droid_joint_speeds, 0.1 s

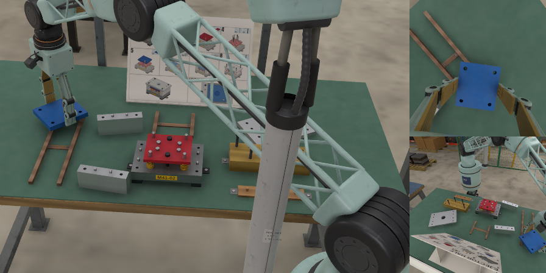R joints -48 66 51 0 63 -84, 738 780 54, 0 0 -100, 74 67 0, 116. Torso joints 163. Base. Camera -619 326 1069, 78 -1 -63, 3 -100 5

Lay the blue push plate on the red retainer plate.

[0.02, -0.32, 0.24, 0.00, 0.06, 0.31, 0.41, 0.000, 0.000, 0.000, 0.00]
